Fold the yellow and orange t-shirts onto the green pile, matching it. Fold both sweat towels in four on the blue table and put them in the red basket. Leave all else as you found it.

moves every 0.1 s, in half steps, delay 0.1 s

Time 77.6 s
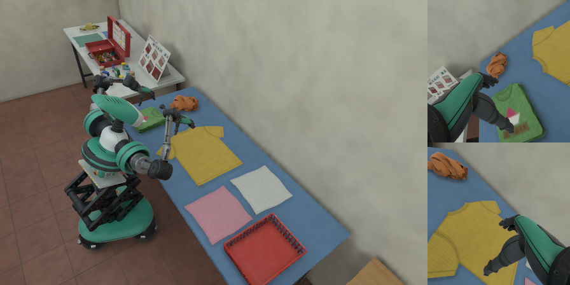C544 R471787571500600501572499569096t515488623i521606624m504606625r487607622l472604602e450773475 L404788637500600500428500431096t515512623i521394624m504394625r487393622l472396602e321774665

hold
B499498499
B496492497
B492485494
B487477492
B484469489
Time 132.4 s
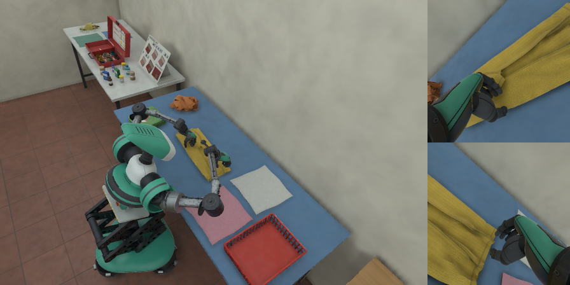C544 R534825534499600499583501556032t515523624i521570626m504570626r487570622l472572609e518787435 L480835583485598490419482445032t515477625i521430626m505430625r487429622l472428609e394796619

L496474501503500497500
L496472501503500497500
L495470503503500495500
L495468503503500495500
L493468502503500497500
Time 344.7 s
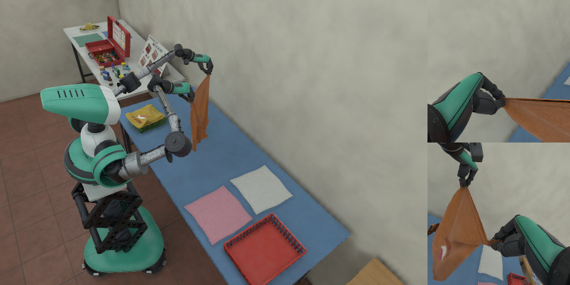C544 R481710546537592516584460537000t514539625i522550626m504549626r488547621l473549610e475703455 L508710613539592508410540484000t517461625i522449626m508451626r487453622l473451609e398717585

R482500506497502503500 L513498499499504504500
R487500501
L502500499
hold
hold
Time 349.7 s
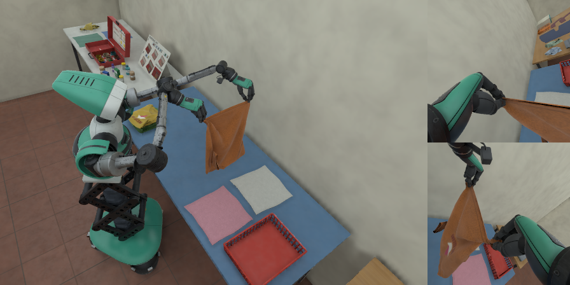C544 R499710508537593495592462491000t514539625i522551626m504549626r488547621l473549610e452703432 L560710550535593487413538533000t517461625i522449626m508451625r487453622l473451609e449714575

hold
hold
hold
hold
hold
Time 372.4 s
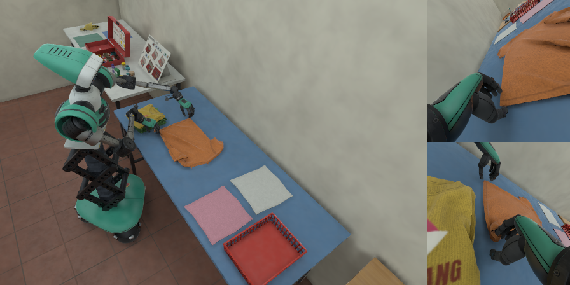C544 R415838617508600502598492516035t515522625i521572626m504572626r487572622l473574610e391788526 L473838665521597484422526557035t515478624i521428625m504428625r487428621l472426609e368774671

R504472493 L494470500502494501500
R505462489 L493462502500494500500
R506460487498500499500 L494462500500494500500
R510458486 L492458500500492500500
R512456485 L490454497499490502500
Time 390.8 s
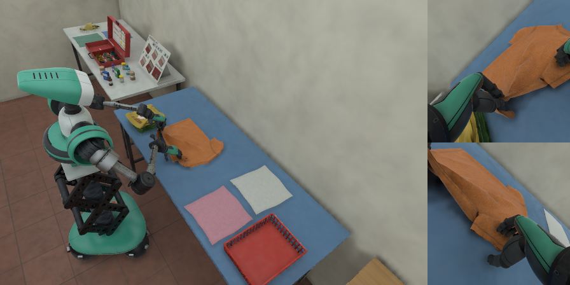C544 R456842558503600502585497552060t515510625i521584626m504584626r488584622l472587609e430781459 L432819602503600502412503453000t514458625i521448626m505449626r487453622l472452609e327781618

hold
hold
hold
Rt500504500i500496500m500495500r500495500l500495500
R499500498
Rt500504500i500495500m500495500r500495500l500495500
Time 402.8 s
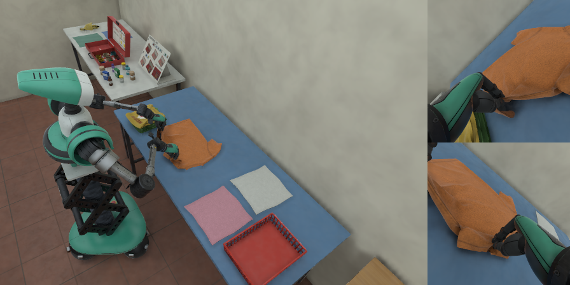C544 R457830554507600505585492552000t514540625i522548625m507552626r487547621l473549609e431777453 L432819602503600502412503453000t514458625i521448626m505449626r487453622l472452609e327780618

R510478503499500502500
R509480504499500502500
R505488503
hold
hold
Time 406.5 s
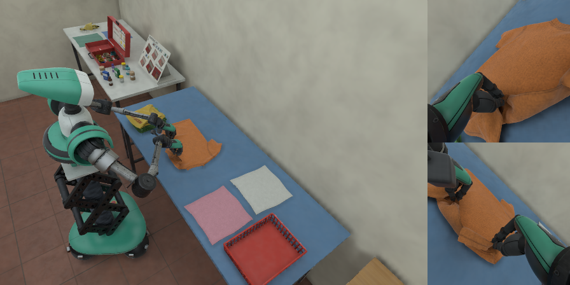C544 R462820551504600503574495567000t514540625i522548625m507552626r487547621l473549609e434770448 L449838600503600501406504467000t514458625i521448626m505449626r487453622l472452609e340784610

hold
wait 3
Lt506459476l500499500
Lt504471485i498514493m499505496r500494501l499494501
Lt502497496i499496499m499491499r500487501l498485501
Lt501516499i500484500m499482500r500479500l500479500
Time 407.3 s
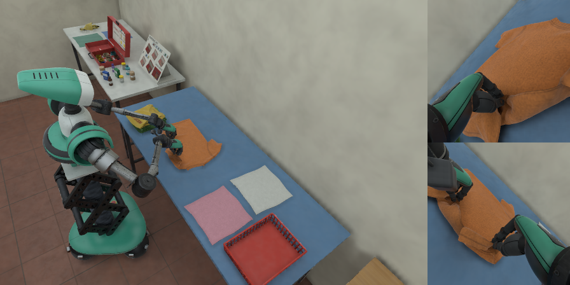C544 R462820551504600503574495567000t514540625i522548625m507552626r487547621l473549609e434770448 L449838600504600501406504467000t513458624i520446626m504446625r487447622l471445610e340784610

Lt502520500i501482500m500483500l501485499
Lt501519501i501486499r500489499
Lt500507500i500495499m500497500l501496499
Li501500500
Lt500499501i500501501
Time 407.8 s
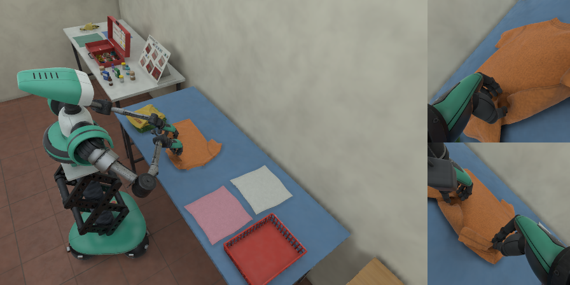C544 R461820551504600503574495567000t514540625i522548625m507552626r487547621l473549609e434770448 L449838600504600501406504467033t515477624i521429625m504429625r487429621l472428609e340784610

Li500501500
hold
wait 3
L498482499
L496464499
L494452500500502500500
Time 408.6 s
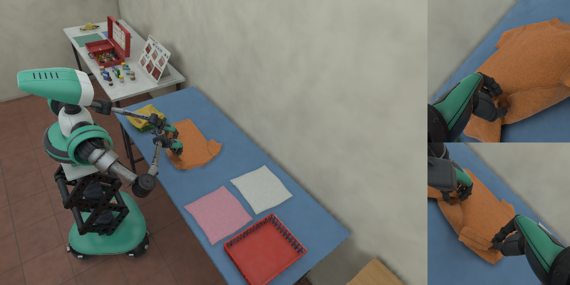C544 R462820551504600503574495567000t514540625i522548625m507552626r487547621l473549609e434770448 L449836600504600501406504467031t515476625i521430625m504430625r487429621l473427609e340783610

L491454502e495484519
L484456504500498500500e491484520
L476460506500494500500
L464460511500492500500
L454462517500492500500
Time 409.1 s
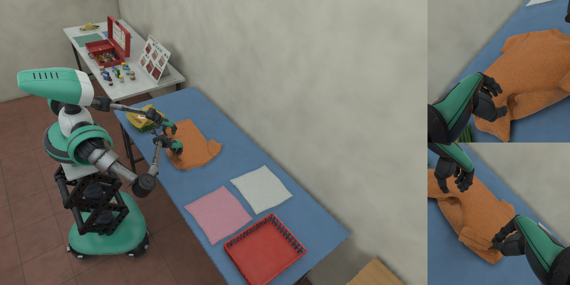C544 R462820551504600503574495567000t514540625i522548625m507552626r487547621l473549609e434770448 L444824601504600502407505465031t515476625i521430625m504430625r487429621l473427609e336780615

L447468519500492500500
L443476518500492500500
L446486517500494500500
L450496516500496500500
L453502512500496500500
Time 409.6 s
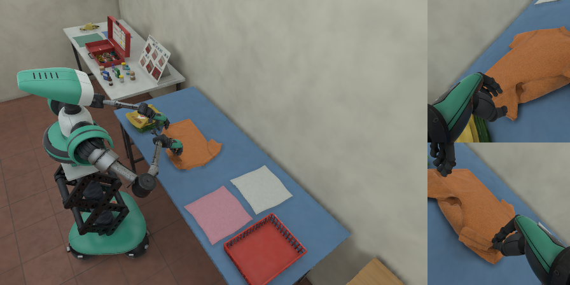C544 R461820551504600503574495567000t514540625i522548625m507552626r487547621l473549609e434770448 L431819605505600502409505459031t515476625i521430625m504430625r487429621l473427609e323779620

L454508511
L458510512499496502500
L462512511
L476508506500498500500
L489504503
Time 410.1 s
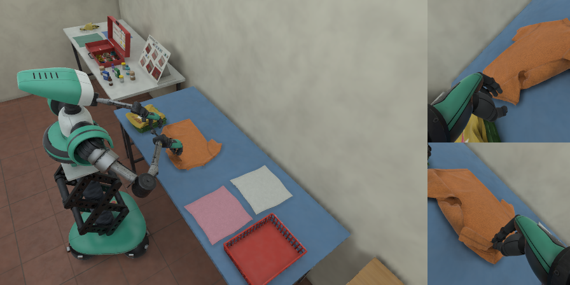C544 R461820551504600503574495567000t514540625i522548625m507552626r487547621l473549609e434770448 L421821608505600502410505457031t515476625i521430625m504430625r487429621l473427609e314777622

hold
L500500500
L502500499t500497499i500502500m500502500r500502500l500503500
L506508500t500495499i500501500m500501500r500503500
L510518503t501488497i500505499m500502499
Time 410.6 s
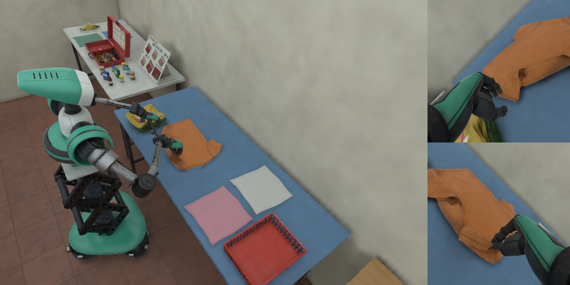C544 R461820551504600503574495567000t514540625i522548625m507552626r487547621l473549609e434770448 L421822608505600502410505457026t515473624i521431625m504431625r487431621l473430609e314777622

L512524503500498500500t500499500i500501500m499500500
L512524503t500494499i500504500m500502500
L514526504500498500500t499506502i500499501m500501501
L516528502500498500500
L518530503t500505501
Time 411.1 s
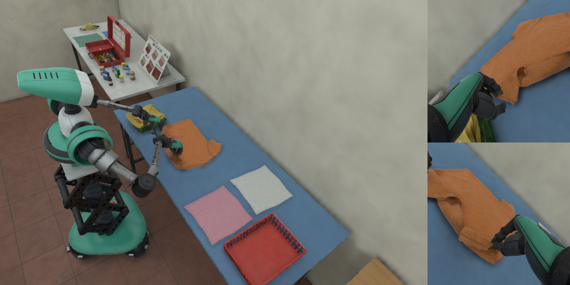C544 R461820551504600503574495567000t514540625i522548625m507552626r487547621l473549609e434770448 L424829609504600502411505455024t515472624i521433625m504432625r487432621l473430609e317780620

L518532503500498500500e518508494
Re504494499 L517532505
L515530504500498500500
L514528502500498500500
L512526501
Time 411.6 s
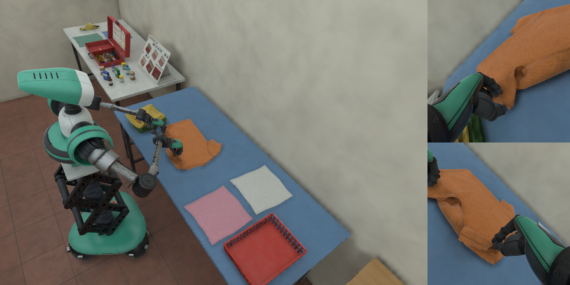C544 R462820551504600504574495567000t514540625i522548625m507552626r487547621l473549609e435770448 L429837610504600502411504454026t515473625i521433626m504432625r487432621l473430609e321783618

L512524501
L512520503
L508514502500498500500
hold
hold
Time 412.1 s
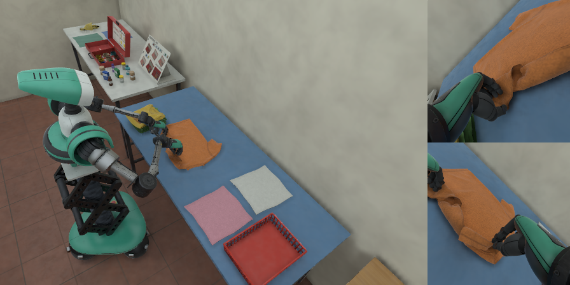C544 R461820551504600503574495567000t514540625i522548625m507552626r487547621l473549609e435770448 L431841610504600502412504453026t515473625i521433626m504432625r487432621l473430609e323784616

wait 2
L500502500
L500504500
L500506500
L500506500
L500508500
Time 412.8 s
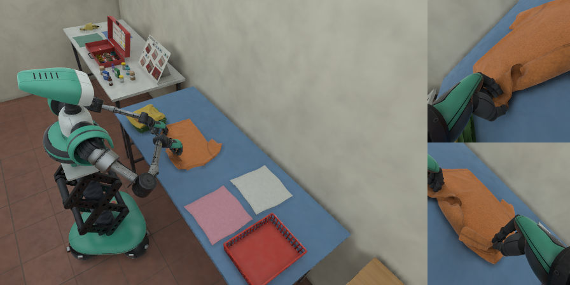C544 R461820551504600503574495567000t514540625i522548625m507552626r487547621l473549609e435770448 L431842610504600502412505453026t515473624i521433626m504432625r487432621l473430609e323784616

L500508500
L500508500
hold
hold
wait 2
L498508499i500499500
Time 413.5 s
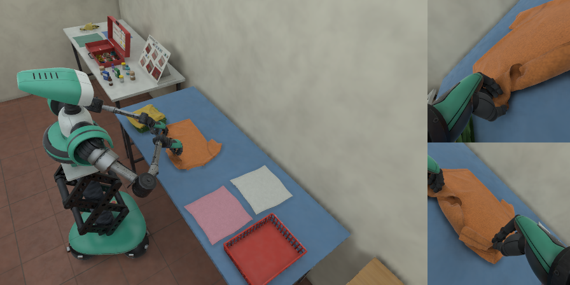C544 R461820551504600504574495567000t514540625i522548625m507552626r487547621l473549609e435770448 L431842610504600502412505453026t515473624i521433625m504433625r487432621l473430609e324785615

L499508502t500495500i500505500m500505500r500505500l500505500
L501508502
L503506503t500495500i500505500m500505500r500505500l500505500
Lt500496500i500506500m500505500r500505500l500504500
L501508502t500496500i500506500m500505500r500505500l500504500
L503508503t500495500i500506500m500505500r500505500l500504500
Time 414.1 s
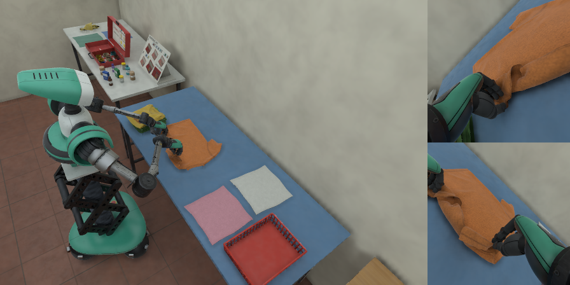C544 R461820551504600503574495567000t514540625i522548625m507552626r487547621l473549609e435770448 L432842611505600502412505453012t515467625i521440626m504440626r487440621l472438609e324785615

L503508503t500495500i500507500m500506500r500505500l500504500
L501506502t500495500i500507500m500505500r500505500l500504500
L501508502t500494500i500507499m500506500r500505500l500504500
L503508503t500494500i500508498m500506500r500505500l500504500
Lt500493499m500506499r500505500l500504500
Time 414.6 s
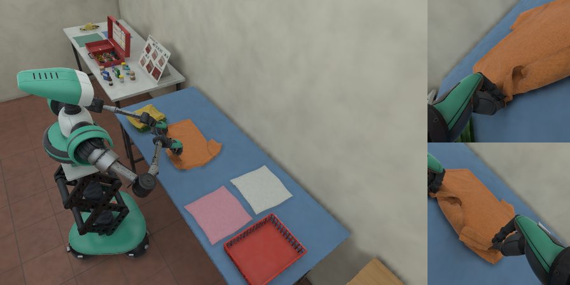C544 R461820551504600504574495567000t514540625i522548625m507552626r487547621l473549609e435770448 L433842612505600502412505453000t514461625i521450626m504450626r487449622l472445609e325785615

Lt501492499m500505499r500505500l500504500
Ll500505500
Lt502483494i499508497m501504498l500504500
Lt504468484i498516492m501508495
Lt506459475i497523488m501511493
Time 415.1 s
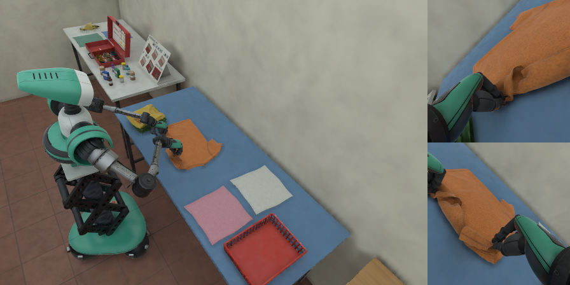C544 R461820551504600504574495567000t514540625i522548625m507552626r487547621l473549609e435770448 L433842612504600502412505453000t513455624i521451625m504453625r487453622l472450609e326785615

Lt507462477
Li497523488
Lt507466479
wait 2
R501498498 L498494499502500501500
R501494498 L496486499
R503492497500502500500 L494478500504500501500
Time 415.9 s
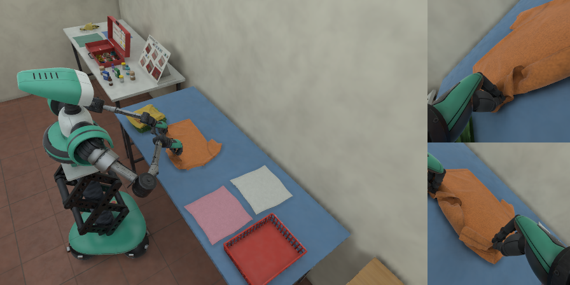C544 R461820551504600503574495567000t514540625i522548625m507552626r487547621l473549609e435769447 L433841612504600503412505453000t514452623i522452625m505452625r487453622l472451609e325784615

R501492496500504500500 L493474502
R502492494500504500500 L491472502504500501500
R502490494500504500500 L489472501503500503500
R502490492500504500500 L485474502505502503500
R503488490500504500500 L482474506505504503500
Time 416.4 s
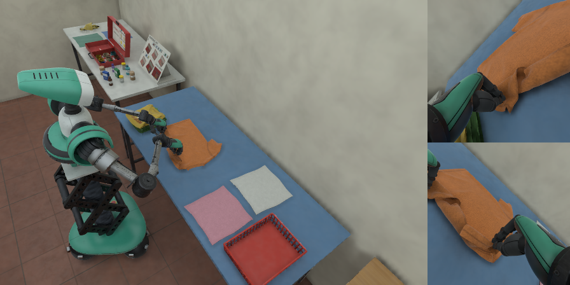C544 R462817550504600503577495564000t514540625i522548625m507552626r487547621l473549609e435769447 L430835612503600507412505454000t514452623i522452625m505452625r487453622l472451609e323783617

R502488486500504500500 L476478506507506504500t501505501i499498500m499497500r500496500l500496500
R502486486500504500500 L473478507507506504500
R502488484498504499500 L469480506509506504500t502495498i499505498m499500499
R503490482498504499500 L469482508509506504500t504476488i498515493m500506497
R503492482500504500500 L471486507509506504500t503482492i499512495m500504498
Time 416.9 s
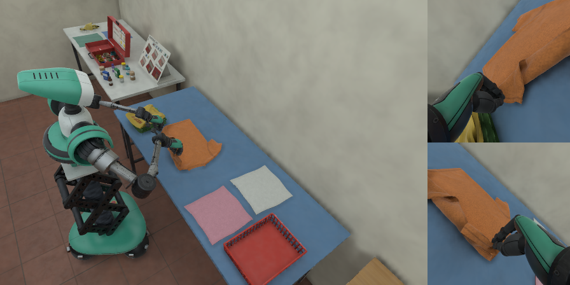C544 R463815546504600503579495561000t514540625i522548625m507552626r487547621l473549609e435767444 L424830614500599513409506458000t514454623i522448626m504450625r487449622l472447609e318779621

R504492485500506500500 L473490507509504506500t502495497i500506498m500501500
R504494486500506500500 L475492508509502506500t501503500i500501500m500499501
R504494486500506500500 L478494506509502504500i499501500
R504496485500506500500 L478494506509504504500
R504496486 L480496507509504504500
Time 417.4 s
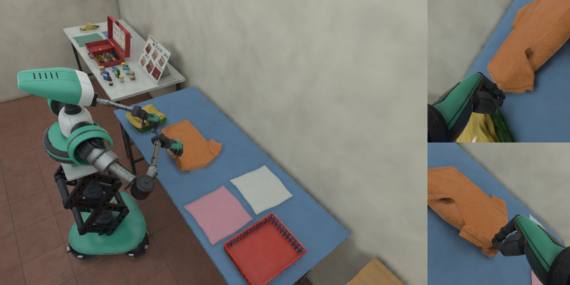C544 R464813543504600503582495557000t514540625i522548625m507552626r487547621l473549609e434765441 L417828616497598521408505461000t514455622i523448626m503450625r487449622l472447609e314777623

R502498492
R501498498499502502500 L495500503
hold
R500500500500500500500
hold
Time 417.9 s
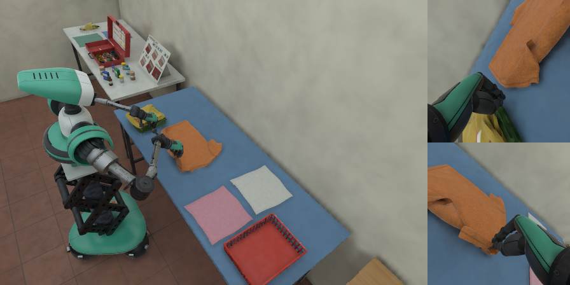C544 R464813541504600503583495556000t514540625i522548625m507552626r487547621l473549609e434765440 L415827617495597524407505463000t514455622i522448626m503450625r487449622l472447609e313776623

Lt500500499
hold
Li500501500
Li501500500m499499500
L501500498500508500500t500505501i502494502m499494501r500495501l499496501
L503500497498516499500t500517502i501485502m499485502r500485501l499488501
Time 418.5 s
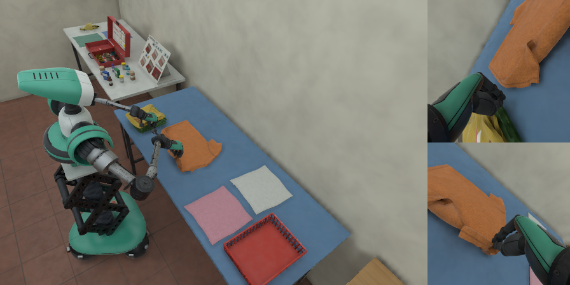C544 R464813541504600503583495556000t514540625i522548625m507552626r487547621l473549609e434765440 L415827617496597524407505464000t513457622i523448626m502448626r487448622l472446609e313776623

L503498495498520501500t500524501i501481501m500484500r500481501l499482500
L503498497496520501500t500520500i500481500m501483499r501487499l501485500
L505500497496520501500t500510500i499488499r500491499l501490499
L505500497496522501500t501503501i498494499m501494500r500495499e495482511
L505500495496524501500i498499499l500497500
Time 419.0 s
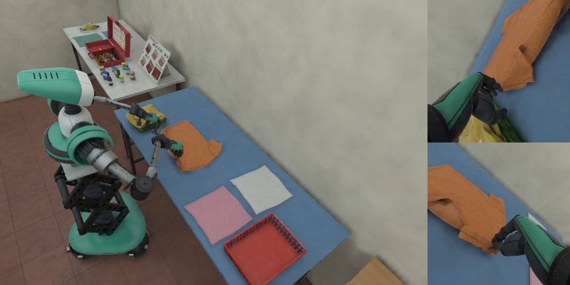C544 R464813541504600503583495556000t514540625i522548625m507552626r487547621l473549609e434765440 L417827616499598522402503482040t514481624i523426627m503427626r487427622l472426609e311773625

L503500495496524501500i499500499l500499500
L506500493496524501500
L506500493496524501500t501499500i500500499
L506500493496524501500i499501499m501501499
L506500493496526501500
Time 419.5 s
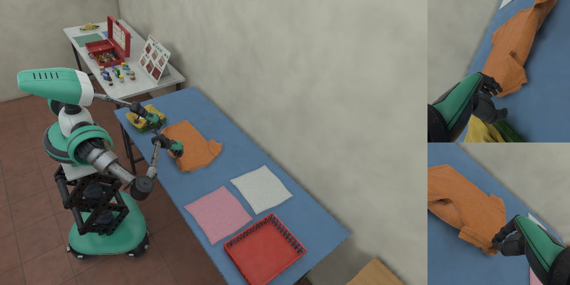C544 R464813541504600503583495556000t514540625i522548625m507552626r487547621l473549609e434765440 L418827614502598518400502503039t515480624i521427626m504426626r487426621l472425609e311770627

L506500493496528501500
L508500494494528500500
L508500492494528500500
L509502490494530500500
L509500490496530501500
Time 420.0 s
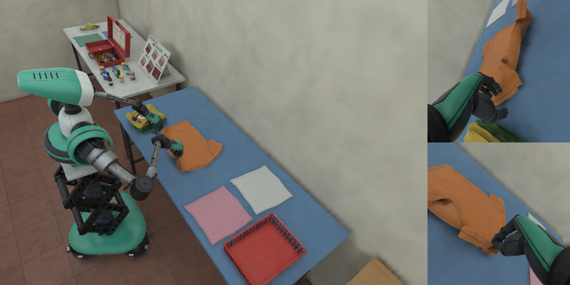C544 R464813541504600503583495556000t514540625i522548625m507552626r487547621l473549609e434765440 L420828612506599513404502528038t515480624i521427625m504427625r487426621l472425609e312768628

L509500490496530501500
L511502490494530500500
L511504490493530502500
L511502490495530503500
L508500492496530501500
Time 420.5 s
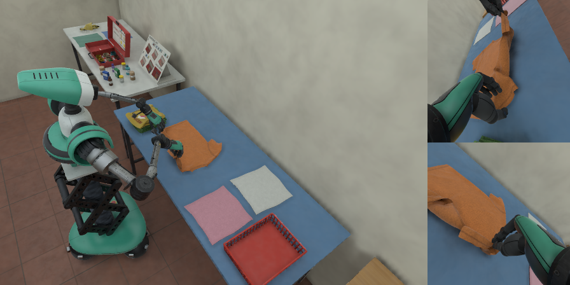C544 R464813541504600503583495556000t514540625i522548625m507552626r487547621l473549609e434765440 L423828610507599507415502552038t515480624i521427625m504427625r487426621l472425609e318768628

L509502490496530501500
L510502492496530501500
L513502491495528503500
L513504491497526503500
L513506489497526503500
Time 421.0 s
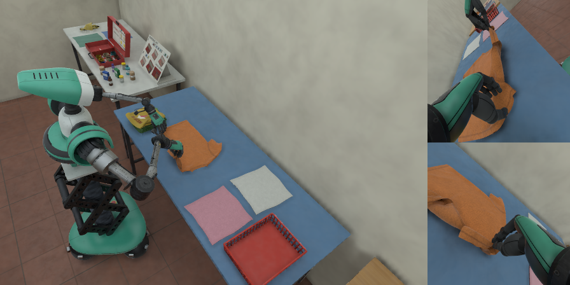C544 R464813541504600503583495556000t514540625i522548625m507552626r487547621l473549609e434765440 L426829607507600502431503572038t515480624i521427625m504427625r487426621l472425609e325770626

L513508489497526503500e540500490
L513510489497524503500
L513512491499524504500
L511512490499524504500
L510514492497522503500
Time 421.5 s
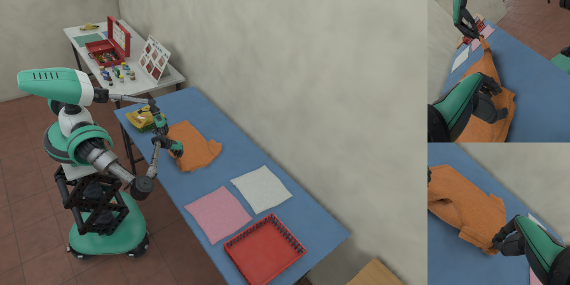C544 R464813541504600503583495556000t514540625i522548625m507552626r487547621l473549609e434765440 L429832604504600499448503585038t515480624i521427625m504427625r487426621l472425609e336771622

L510516494497520503500
L510518494498520501500
L507530496499518502500
L503542497500514500500
L501534498500508500500
